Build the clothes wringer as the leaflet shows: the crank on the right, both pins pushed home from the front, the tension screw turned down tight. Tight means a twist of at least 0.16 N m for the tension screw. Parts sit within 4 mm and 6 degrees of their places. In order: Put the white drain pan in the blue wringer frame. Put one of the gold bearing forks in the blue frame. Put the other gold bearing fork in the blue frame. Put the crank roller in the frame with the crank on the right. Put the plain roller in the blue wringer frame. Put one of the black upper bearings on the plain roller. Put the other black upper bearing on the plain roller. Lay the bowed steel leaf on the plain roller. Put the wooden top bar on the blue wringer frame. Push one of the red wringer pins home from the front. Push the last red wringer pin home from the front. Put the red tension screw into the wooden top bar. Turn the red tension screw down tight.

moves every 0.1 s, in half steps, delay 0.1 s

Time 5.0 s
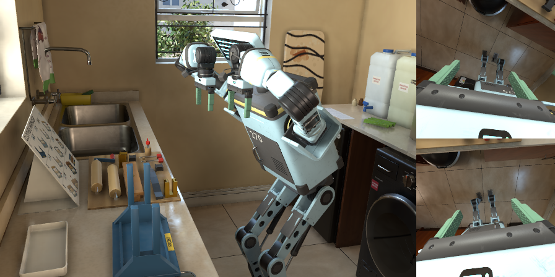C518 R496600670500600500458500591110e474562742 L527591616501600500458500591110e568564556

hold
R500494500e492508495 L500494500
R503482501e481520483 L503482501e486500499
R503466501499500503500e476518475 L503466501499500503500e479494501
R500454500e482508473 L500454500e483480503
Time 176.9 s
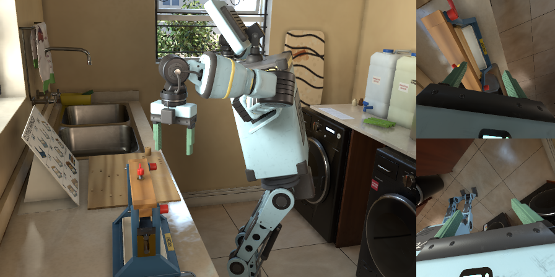C518 R524592776501600500525500597110e579574814 L476591505501600500594499466080e547551533

hold
hold
hold
hold
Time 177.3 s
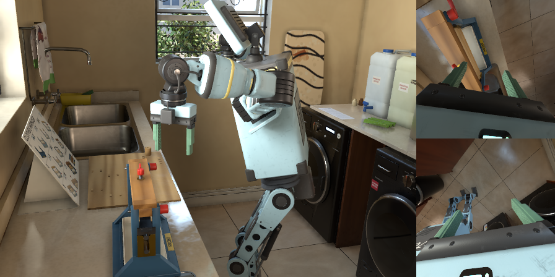C518 R524592776501600500525500597110e579574814 L476591505501600500594499466080e547551533

hold
hold
hold
hold
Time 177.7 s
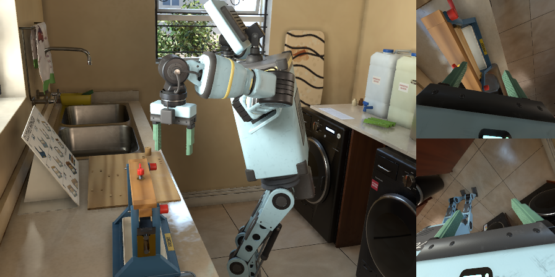C518 R524592776501600500525500597110e579574814 L476591505501600500594499466080e547551533

done
